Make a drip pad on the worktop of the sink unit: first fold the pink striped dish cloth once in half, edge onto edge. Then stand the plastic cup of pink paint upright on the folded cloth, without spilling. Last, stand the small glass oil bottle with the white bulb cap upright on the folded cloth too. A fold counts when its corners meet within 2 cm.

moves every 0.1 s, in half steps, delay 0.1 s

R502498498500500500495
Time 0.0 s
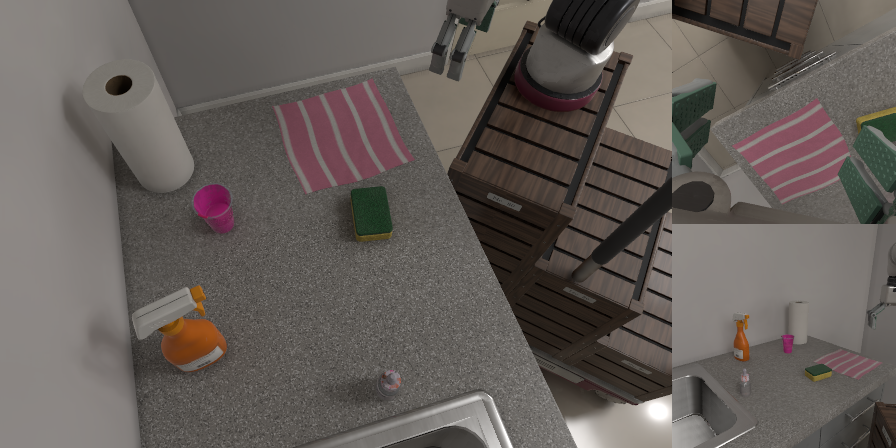C562 R551643410500600499452499412112

R491504493
R472514486500500500484
R449526474500498500500
R430536466500498500487
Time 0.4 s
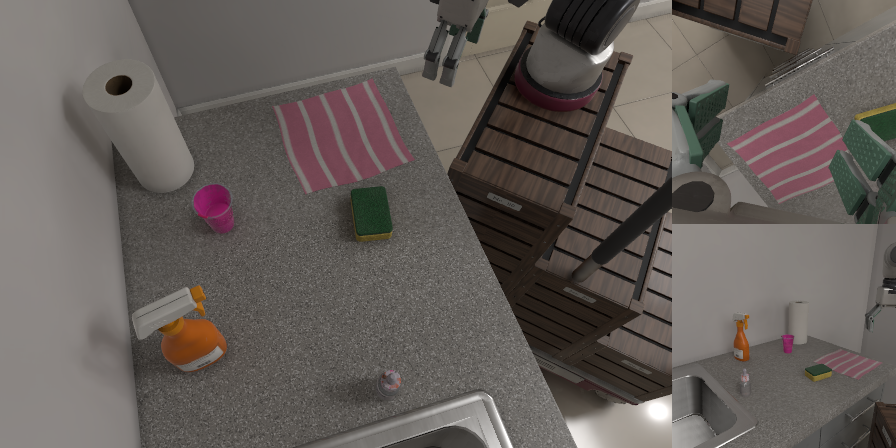C562 R546645407501600499452499412096

R419542460500498502500
R415546457502498502486
R413546457
R413546459500498502487
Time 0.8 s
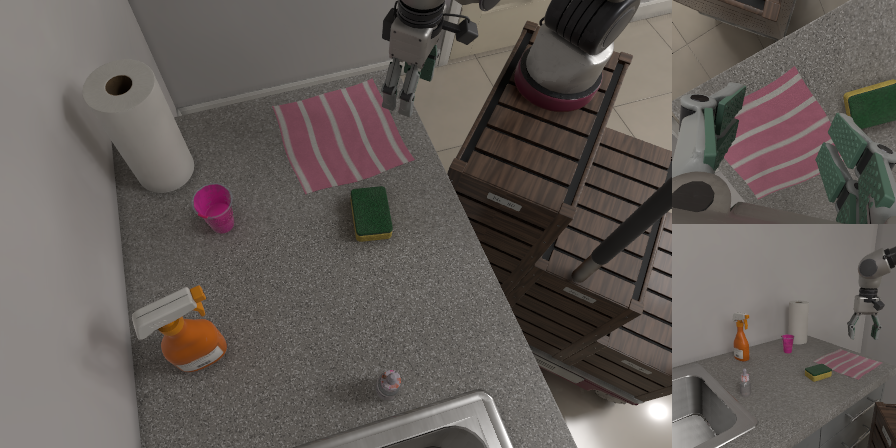C562 R528655399501600500454501411073

R413546459500496502500
R413544457500496502487
R413544457
R413546457498498502488
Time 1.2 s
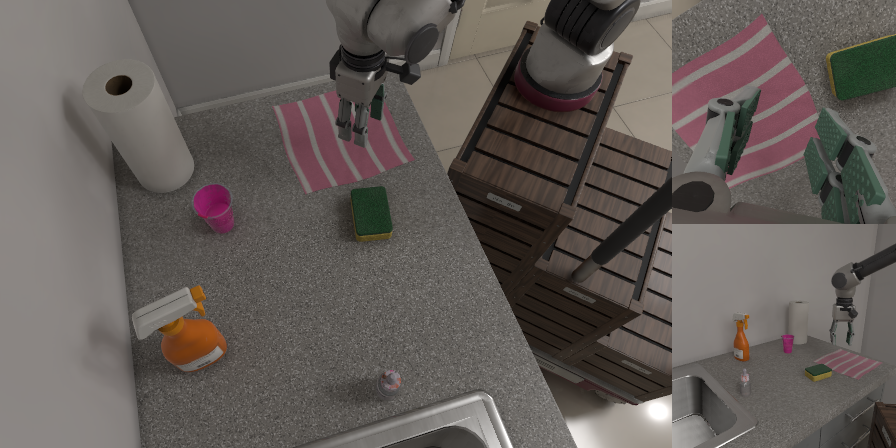C562 R508666390501600501456501410051

R415546459
R417542462499498504494
R430534468
R449526474500498502500
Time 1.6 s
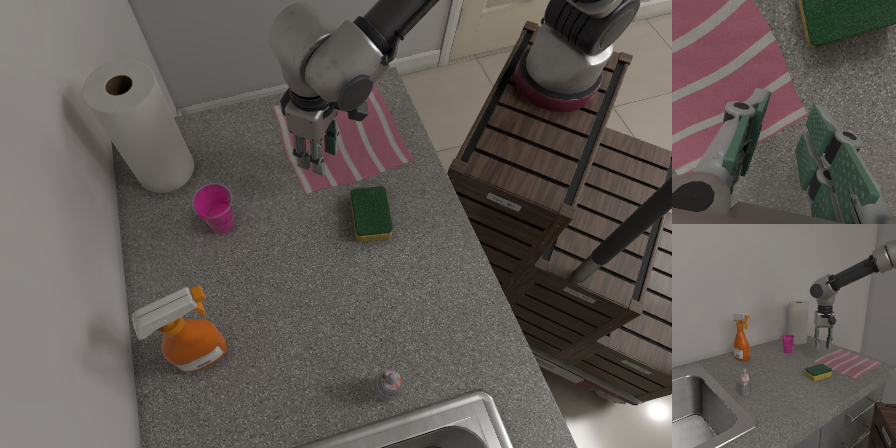C562 R490676381501600500457501410036

R472514486
R491502495
hold
hold
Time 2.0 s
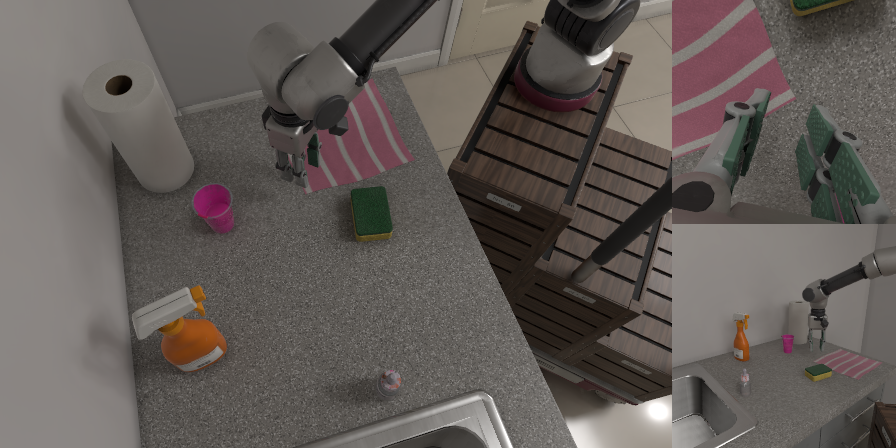C562 R484679378500600500458501409036

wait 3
R504494501
R504492501
hold
hold
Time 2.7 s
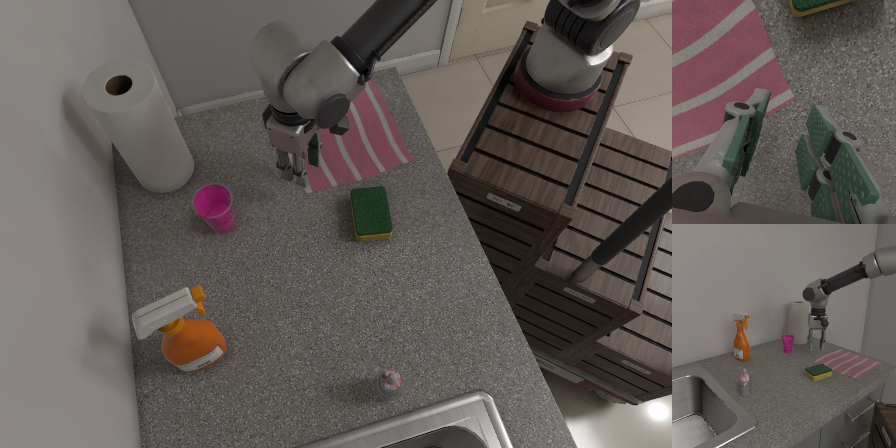C562 R484679378500600500458500409036

hold
R502512500
R502528498
R502542498
R502548498
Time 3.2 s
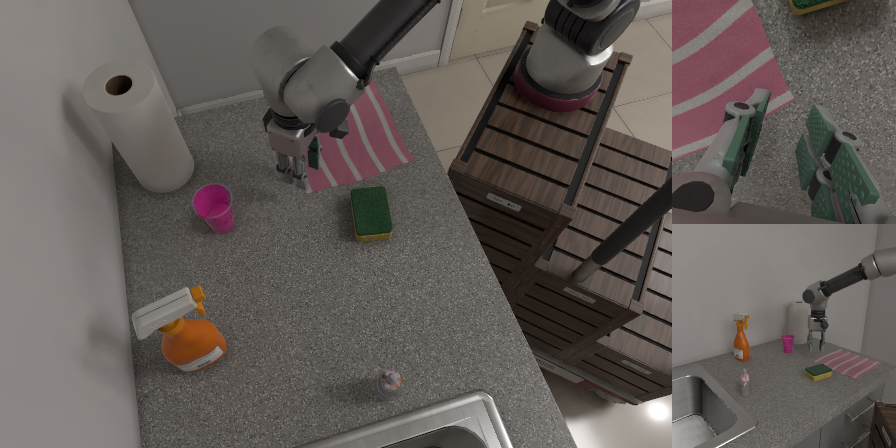C562 R484682378500600500457500409036

R502542498
R504528501
R504514501
hold
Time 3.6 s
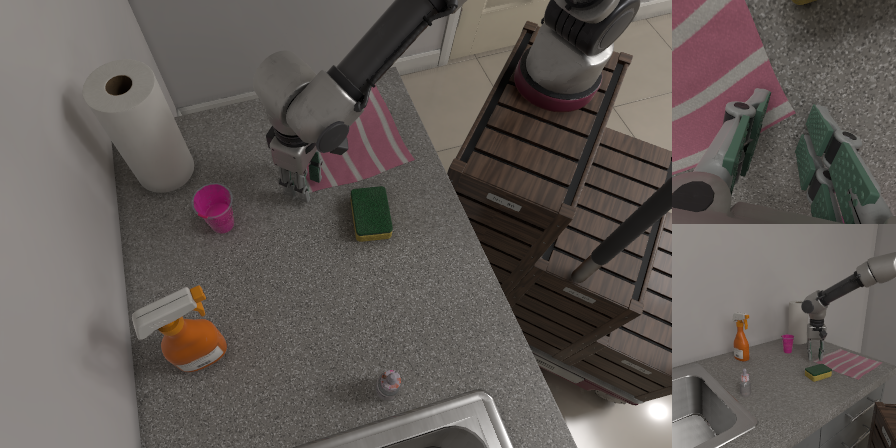C562 R484691377500600500457500410036

hold
hold
R504498503
R504500503
R502502500
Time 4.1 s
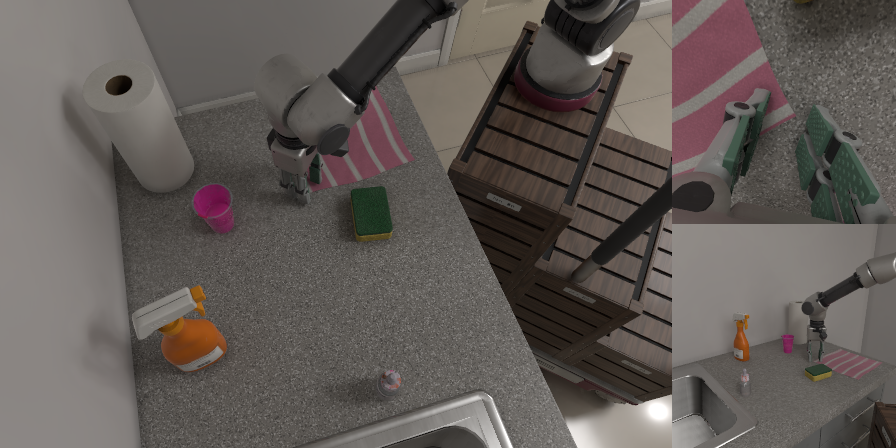C562 R484692377500600500457500409036

R502504500
R502504500
R502504500
hold
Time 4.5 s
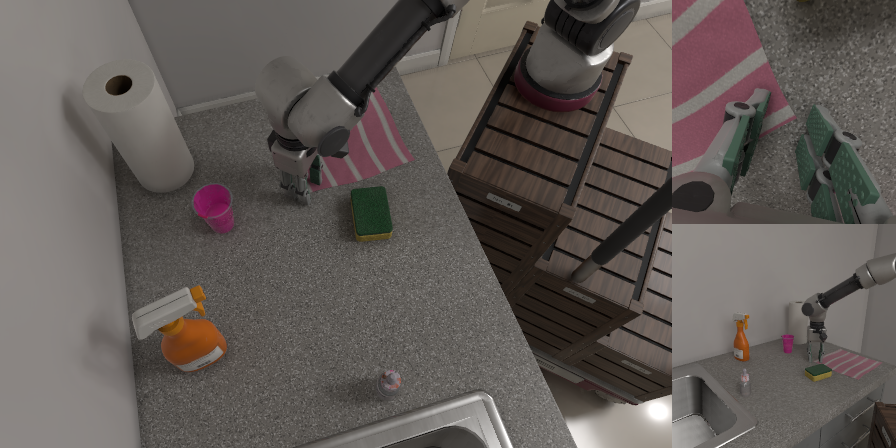C562 R484693377500600500457500409036

hold
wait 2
R505504507498500502492
R508504513498500502485
R510504516
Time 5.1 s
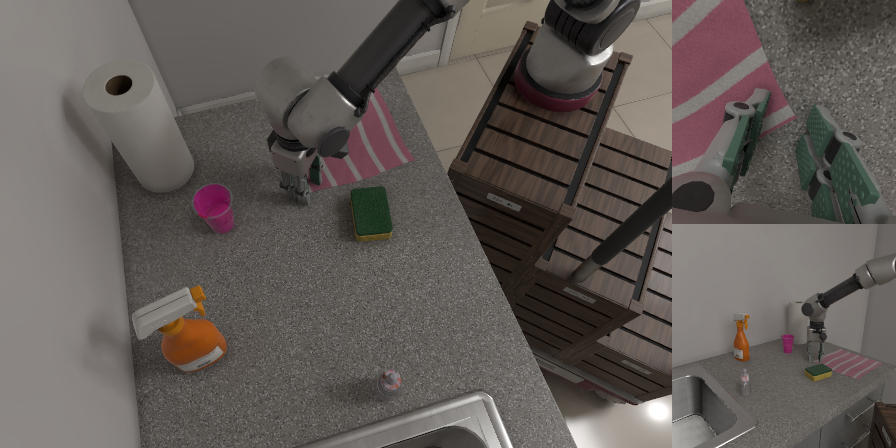C562 R484693378500600500457500410036

R510504516500500500464
R508504513
R507504509
hold
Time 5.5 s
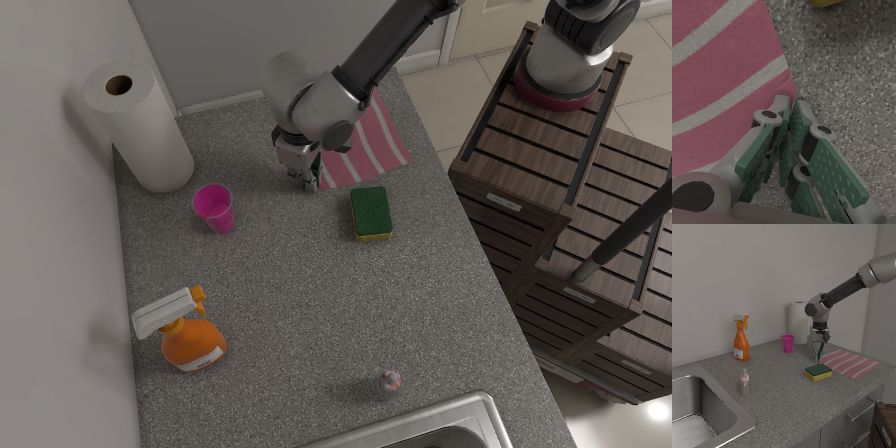C562 R485694380500600500458500409002

hold
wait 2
R512488512500506500500
R523472522500512500500
R536454533500516500500
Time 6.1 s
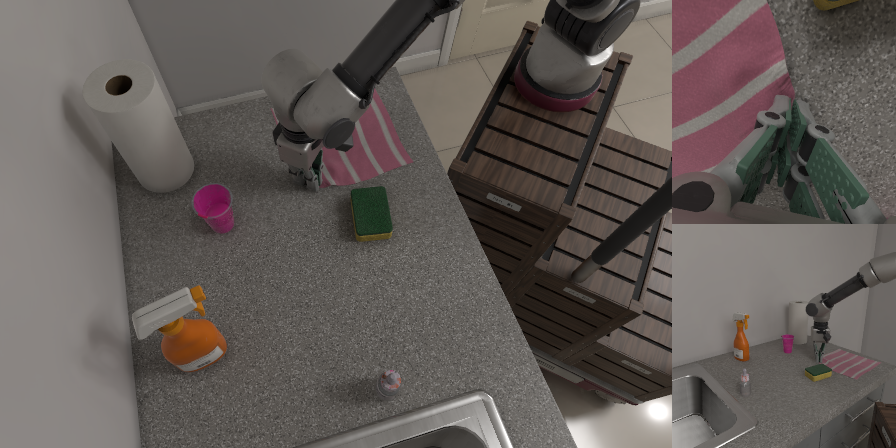C562 R486693382500600500456500410002

R544448543500520500500
R551456556500522500500
R555470565500520498500
R557484569500520498500
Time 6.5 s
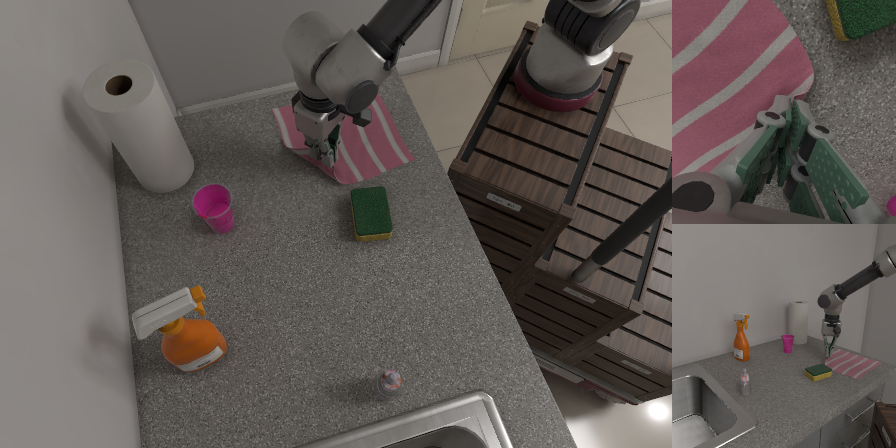C562 R495684391499600500444499417002

R557492569500520498500
R557498569500518498500
R557504569502520500500
R557510569502522500500
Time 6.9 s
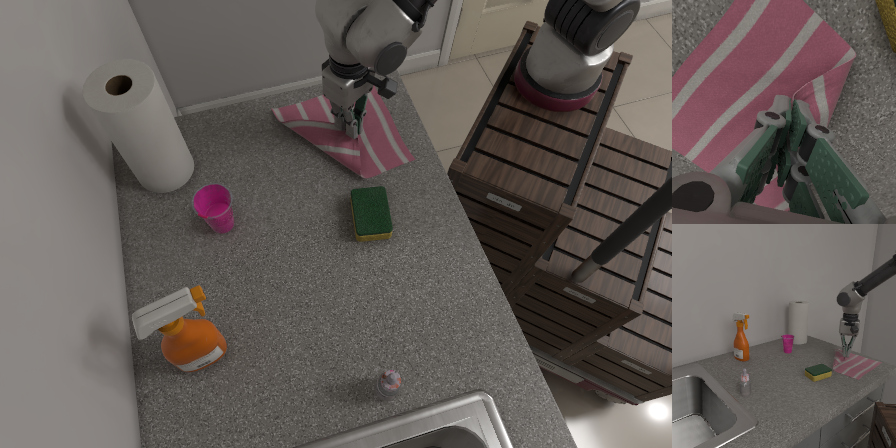C562 R505682404500600499434499425002

R555514567502524500500
R553514556500528500500
R549510539500530500500
R540504518502530498500
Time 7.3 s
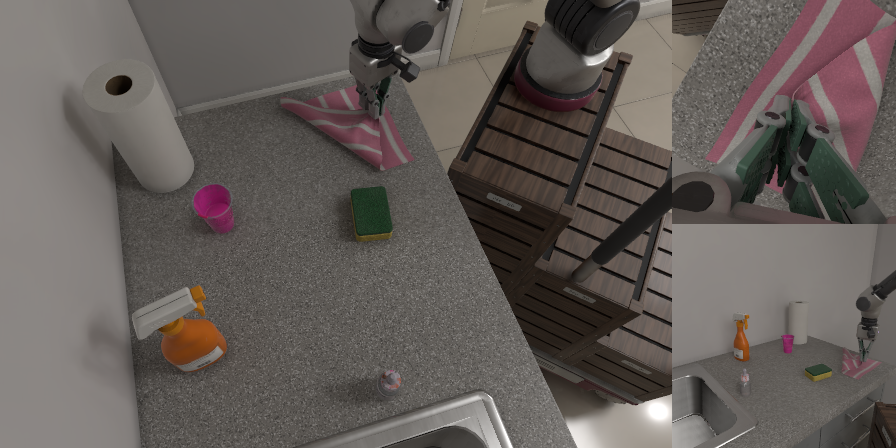C562 R518686420500600499420499440002

R532498501502530498500
R528496490500530500500
R526494486500530500500
R523492481500530500500
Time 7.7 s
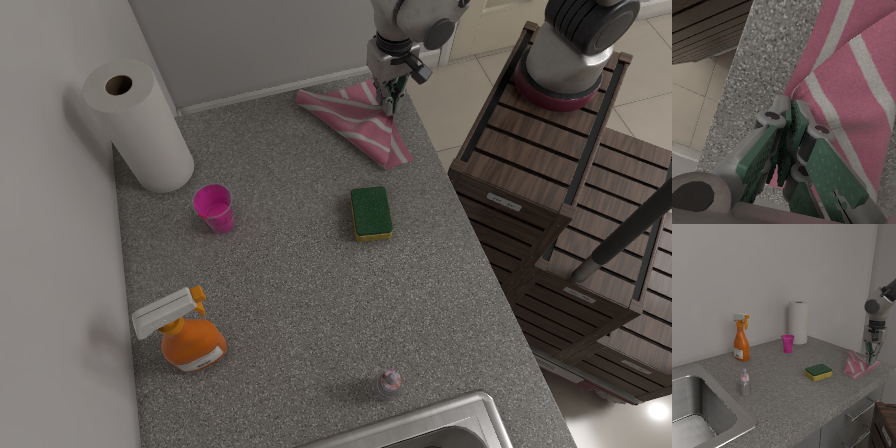C562 R526687422500600500408500460002

R521492479500530500500
R520492477500530500500
R518492474500530500500
R516492472500530500500
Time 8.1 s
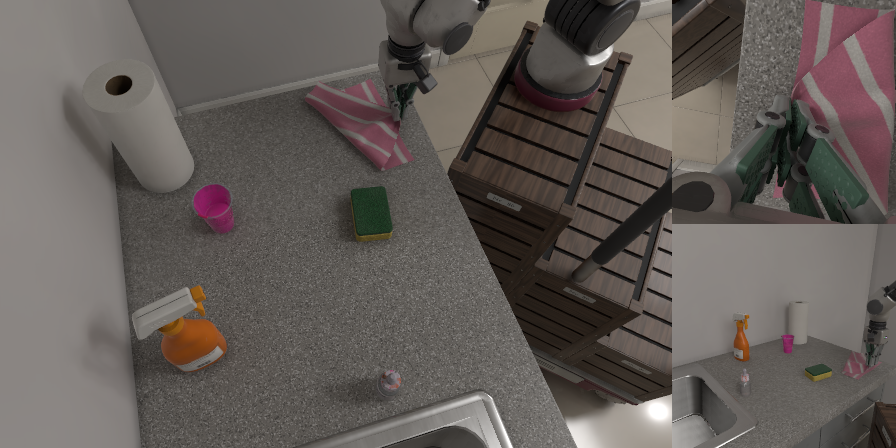C562 R530685417500600500402500482002

R514492470498530500500
R514492470498530500500
R513494467500530500500
R511496467500530500500
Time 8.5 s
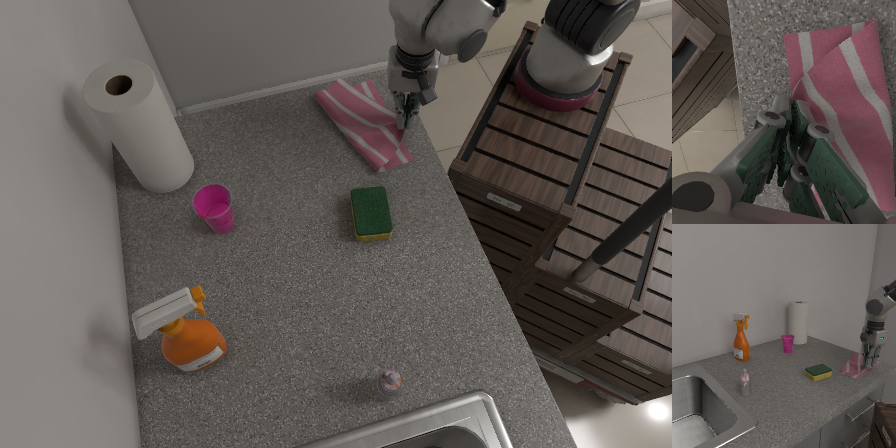C562 R533684411500600500400500505002

R509498465500530500500
R507500465500530500500
R507502465498528500500
R506510471498524500500
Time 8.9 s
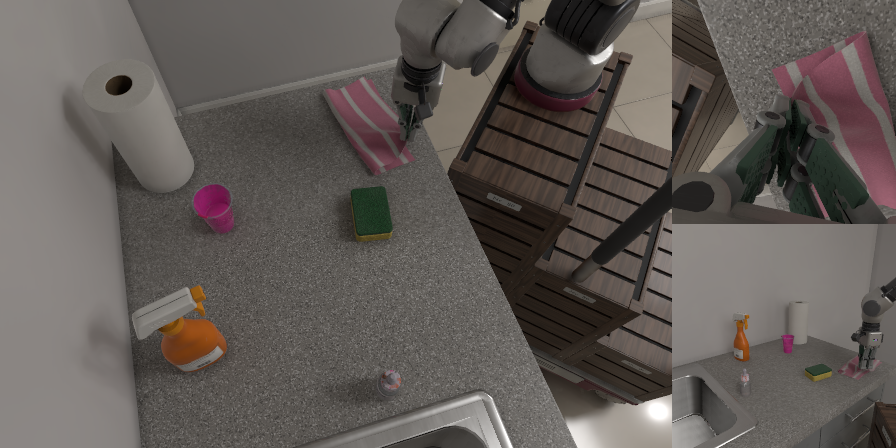C562 R535684403500600501404500528002

R507520477500520500500
R508528487500512500500
R508528497500506502500
R506518501
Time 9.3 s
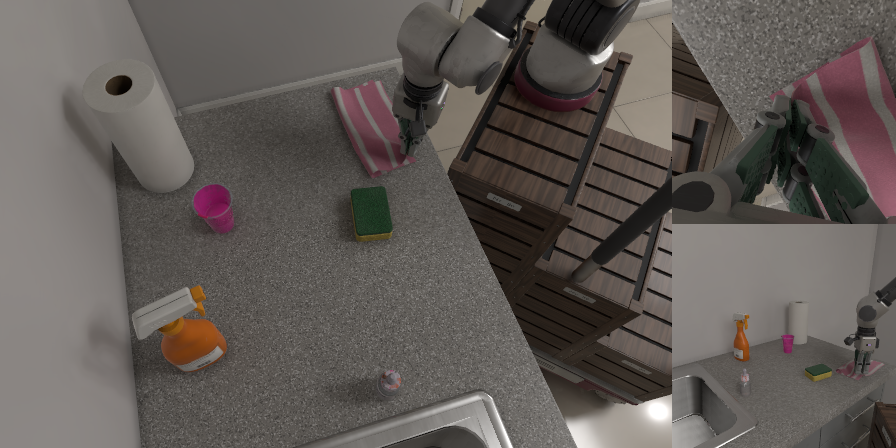C562 R536689398501600500409501542002

hold
hold
hold
R502496500500500500518
hold
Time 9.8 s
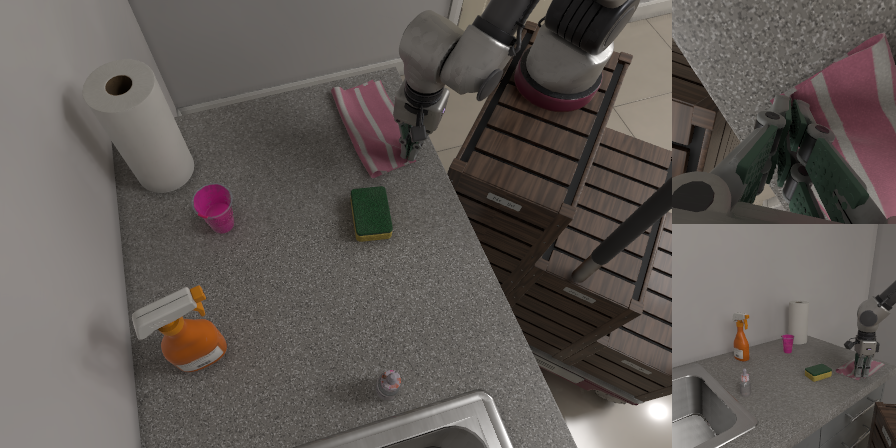C562 R536691398500600500410500543002

hold
hold
hold
hold
hold
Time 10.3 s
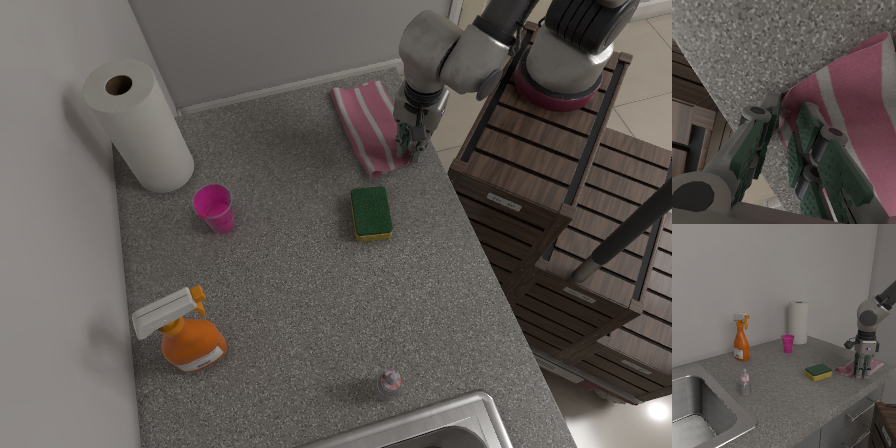C562 R536691398500600500410500543020

hold
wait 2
R502476500500500500507
R500454498498500500516
R485446494496500501500
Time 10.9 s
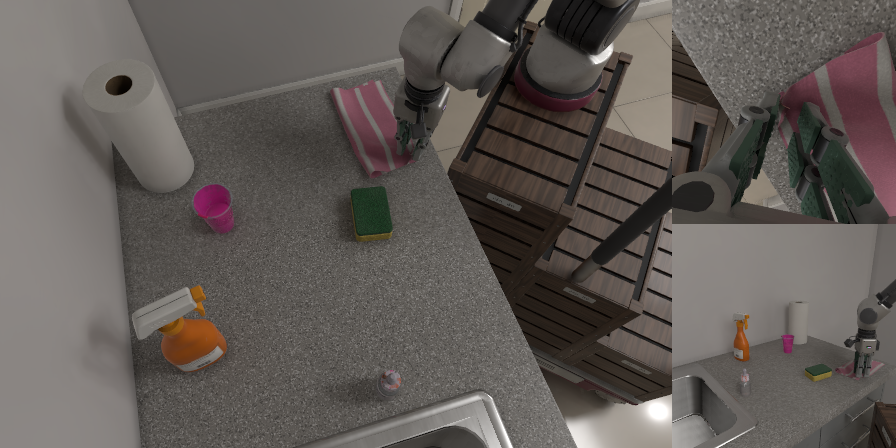C562 R536688398500600500410500543020

R466452487491500505523
R441466477485500508500
R417478470480500509523
R406484466476500511500
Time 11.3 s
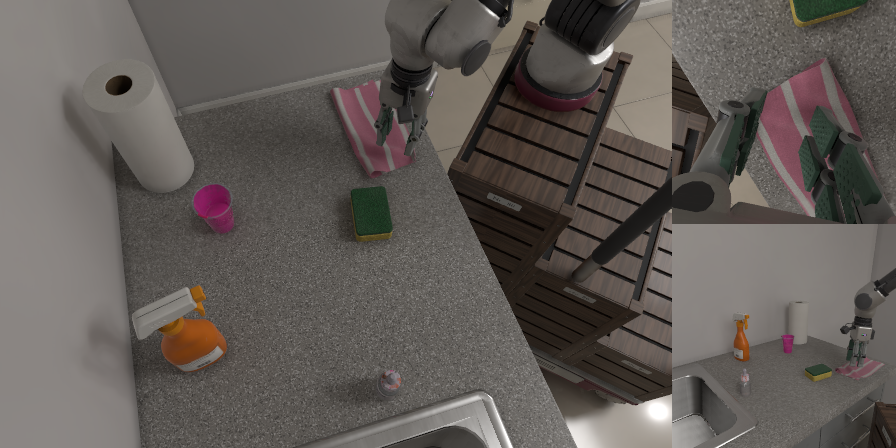C562 R526680394496600491410500543046

R404482466476500513507
R404482466476500513500
R404482466474500512507
R402482468474500512500
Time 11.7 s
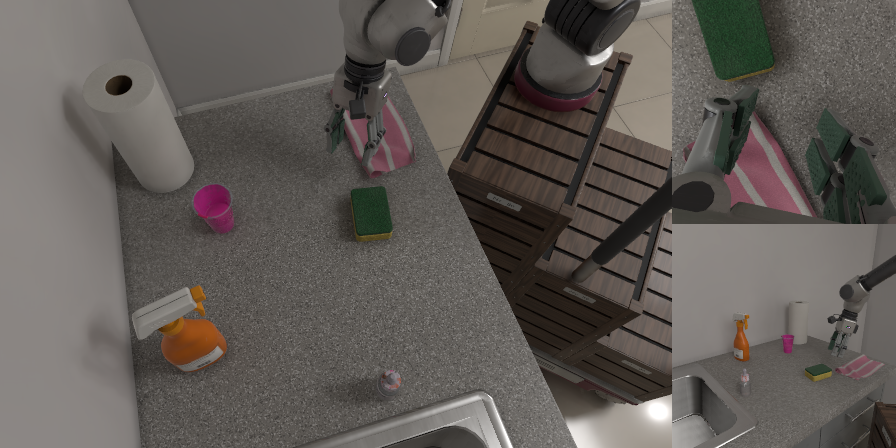C562 R505676387488596474409501542059

R402482468476500515507
R402482466476502515500
R404482466474502512507
R404482466474500512500
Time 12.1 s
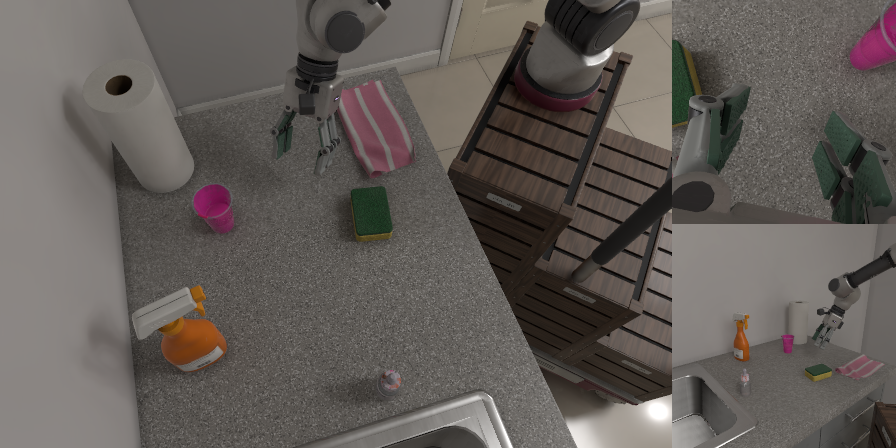C562 R483673379480588457410500543072

R404482466474500512507
R406482466474500512500
R412484469476500513503
R430486478480500509500
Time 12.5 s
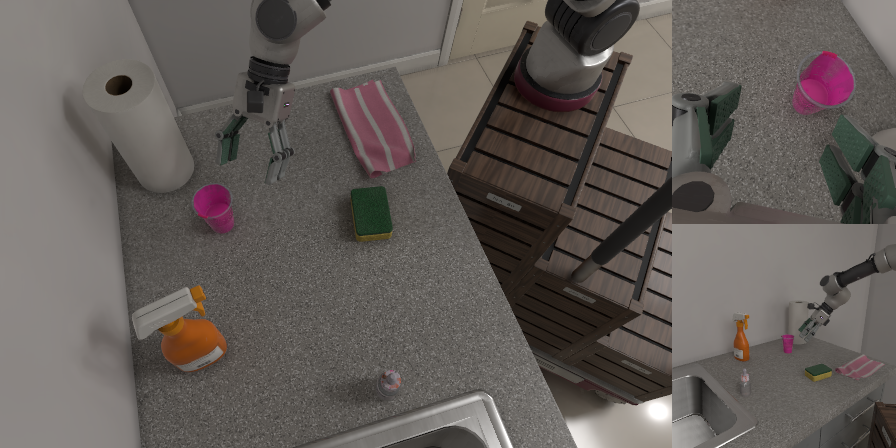C562 R461670372473577442409501542084

R454488483485500508500
R477492493
hold
hold
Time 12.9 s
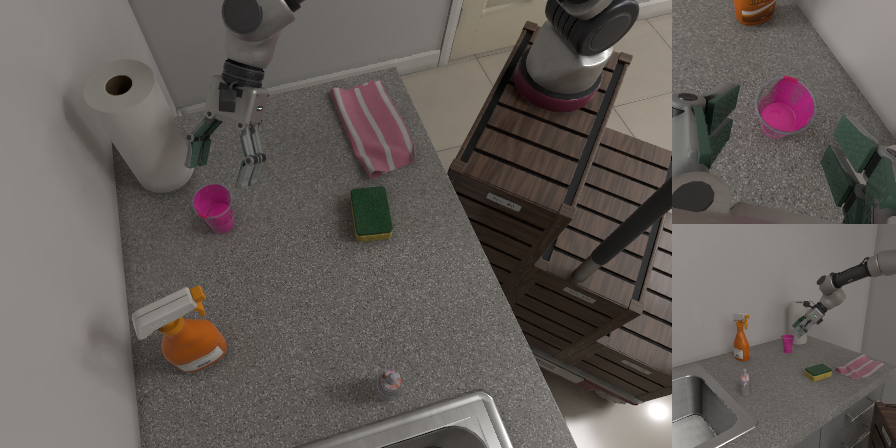C562 R452668369470570436409500542085

hold
hold
hold
R501510492498500502500
R500526486
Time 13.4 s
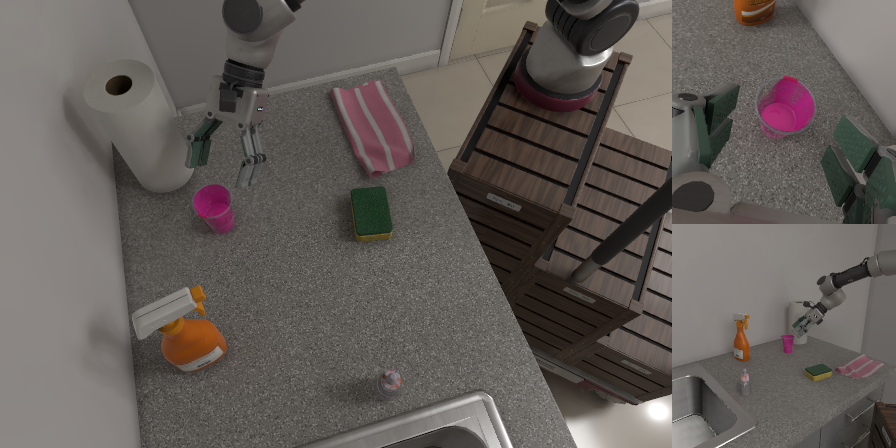C562 R452668369470570435409500542085

R496544483496500501500
R495552481493502503500
R495558481493502503500
R494554483493500503500
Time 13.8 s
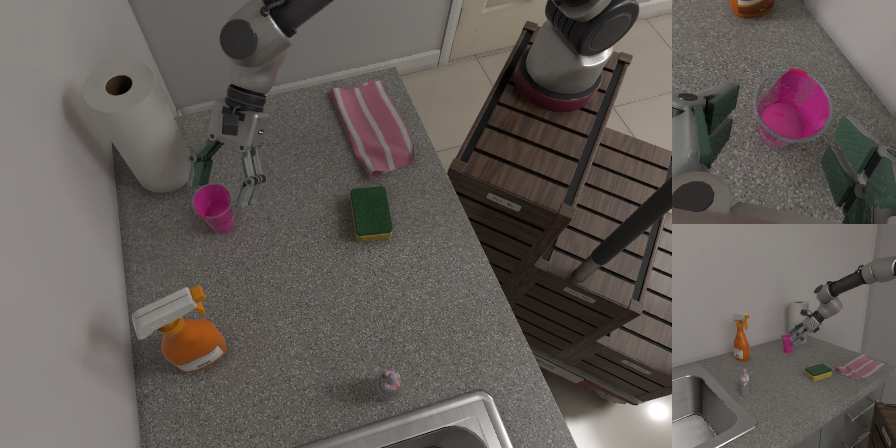C562 R451679364468567433410500543085

R496544487495500503500
R497530492495500503500
R501512494
hold
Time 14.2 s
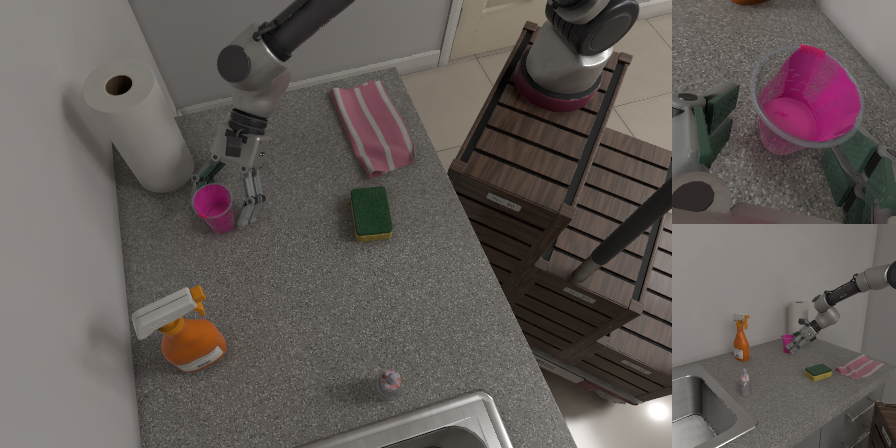C562 R449689362467564431410500543085

hold
R504496503500500500472
hold
hold
hold
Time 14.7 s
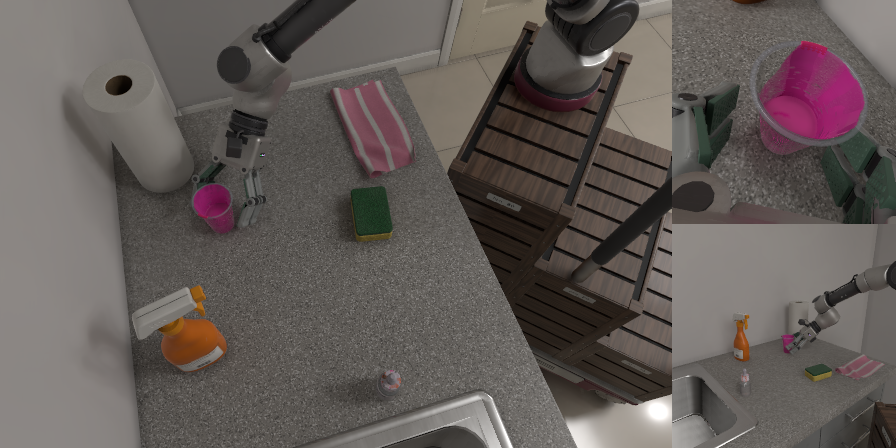C562 R449689362467564431410500543084

hold
hold
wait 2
R504474501
R507452505
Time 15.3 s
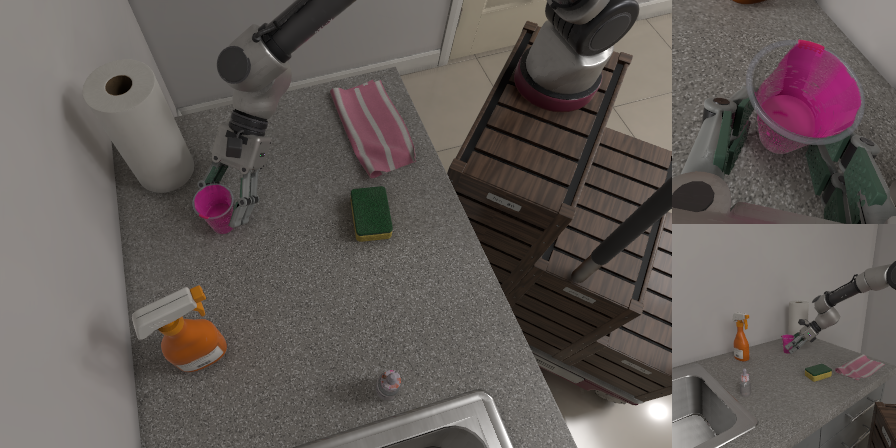C562 R449689362467564431410500543057

R514434512
R523430524
R540444542
R558468561
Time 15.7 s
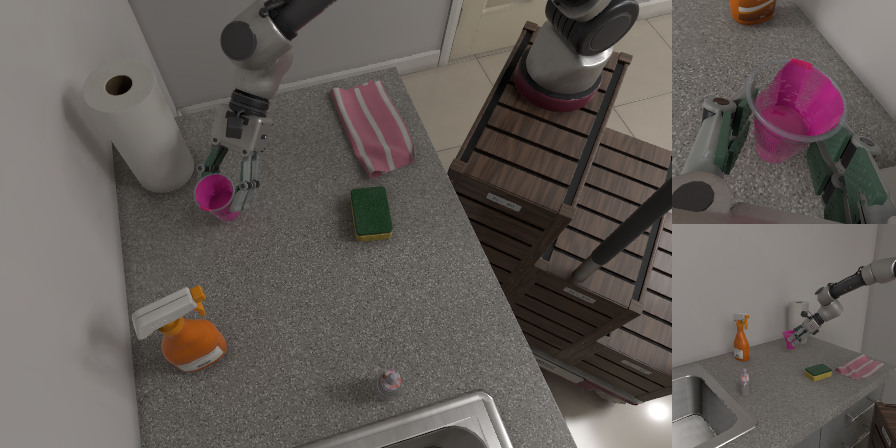C562 R452677364467564431410500543057

R569484571
R574492573
R574496575
R574496575500498498500
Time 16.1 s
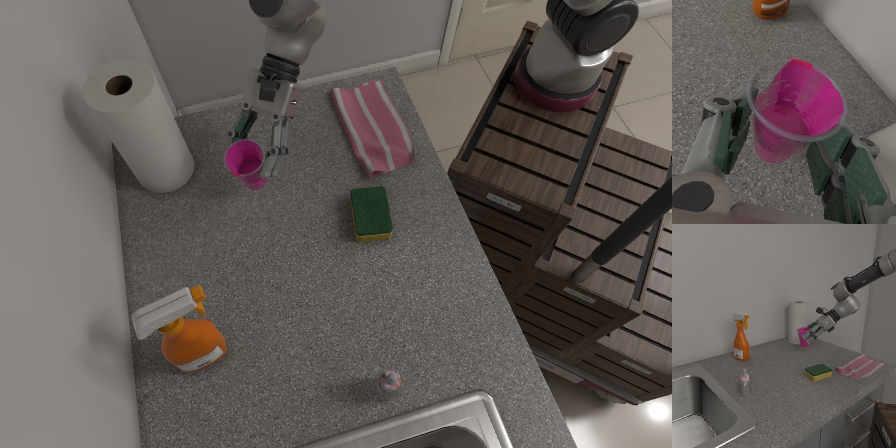C562 R466673379466564431410500544057

R574496575
R574496577
R574496575
R574496575
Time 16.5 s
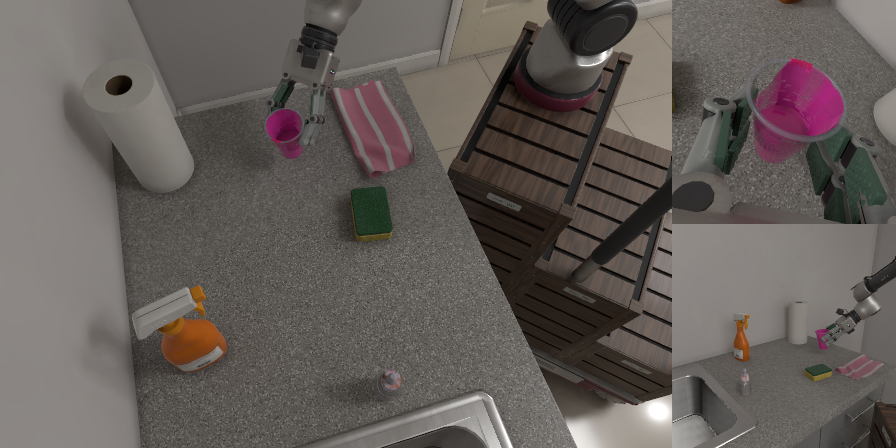C562 R481673395467564431410500543057

R574496575
R574496575
R574498575
R572498573
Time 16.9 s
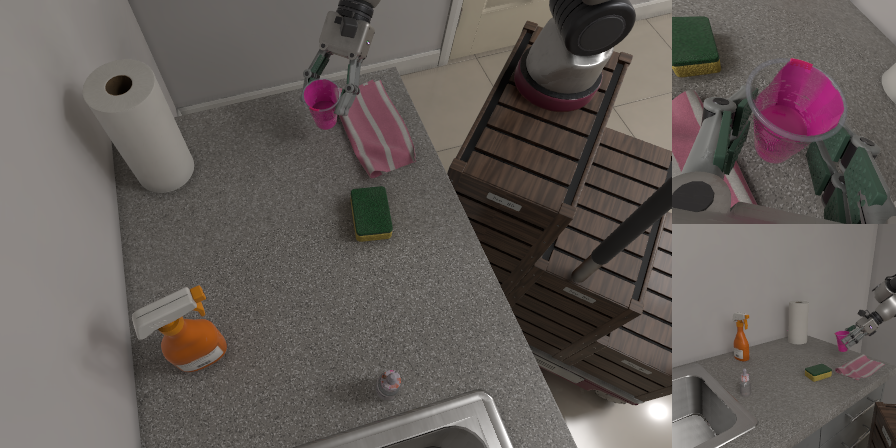C562 R497672412467564431410500543057

R565502568
R558510559
R541534540
R523552522
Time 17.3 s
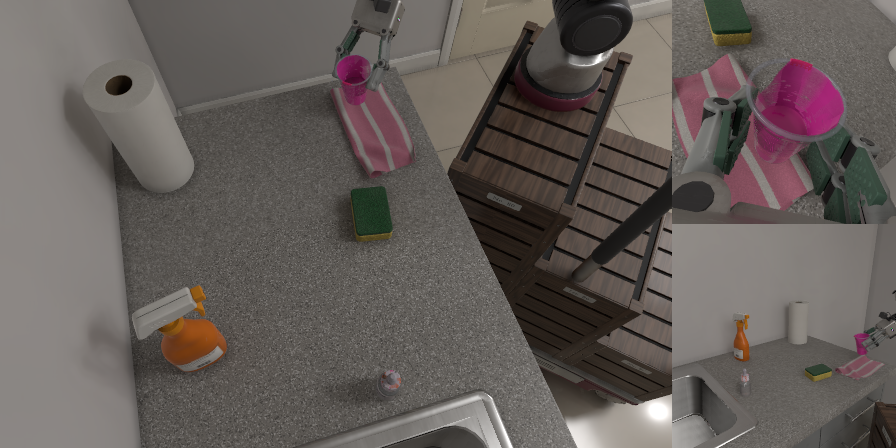C562 R511673427467564431410500543057

R510554512
R509542509
R507530507500498500500
R505520507
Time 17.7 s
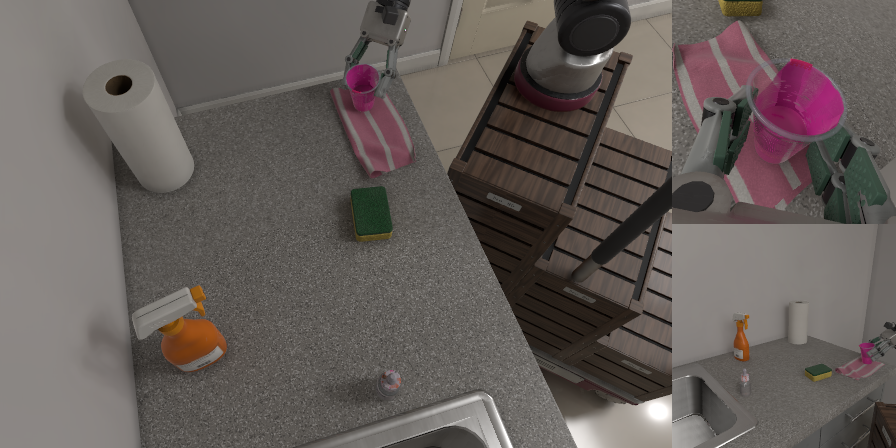C562 R514684431467564431410500543057

R503510505
hold
hold
hold
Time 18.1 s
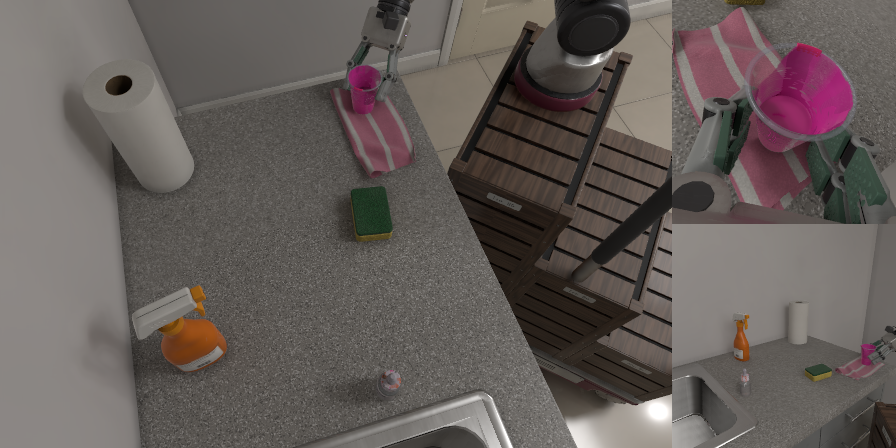C562 R515687432468564430409500542057

hold
hold
R500500498
hold
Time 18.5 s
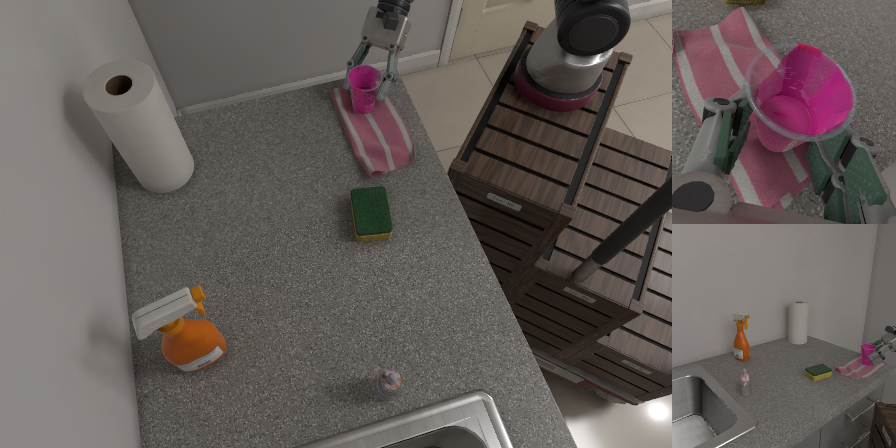C562 R515687432468564430409500542057

hold
hold
R502496498500500500522
hold
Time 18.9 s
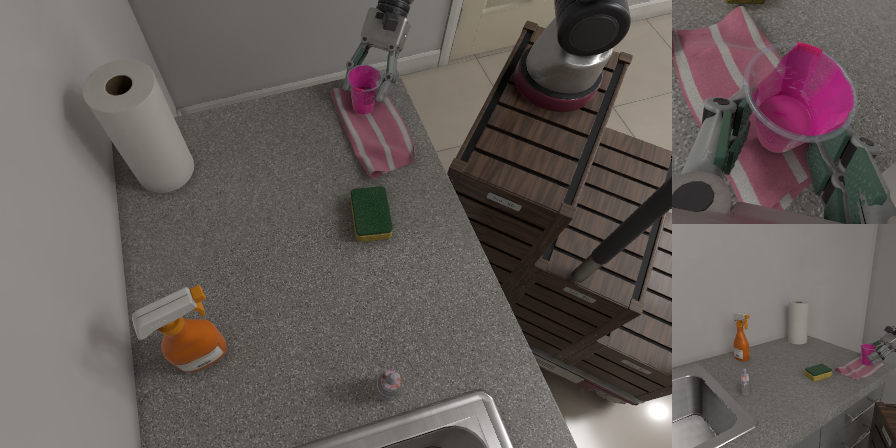C562 R514688431468564430409500542057

hold
hold
hold
hold
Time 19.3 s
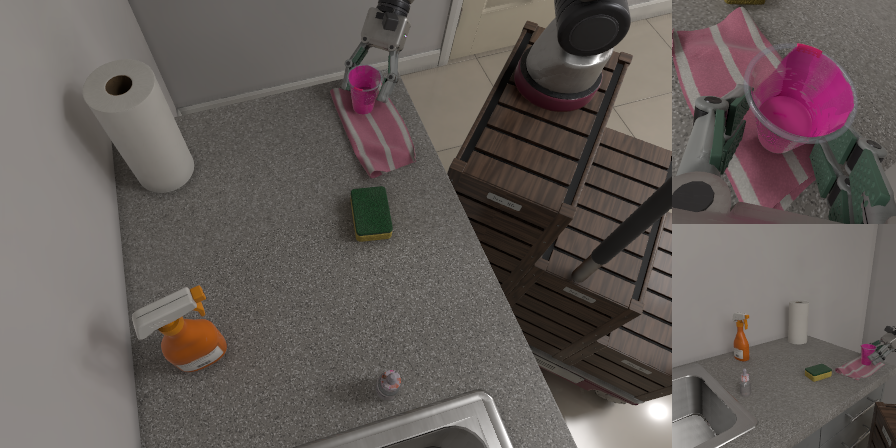C562 R514688431468564430409500542074

hold
hold
R503482505504500499500
R505464509508500497504
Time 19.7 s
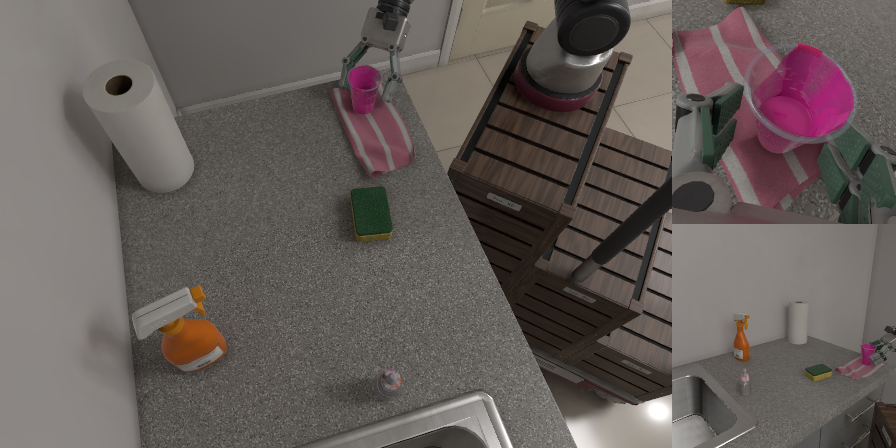C562 R514687431468564431409500542078

R506444513513500496500
R508432515515500494506
R508430511515500492500
R508438503515500492500
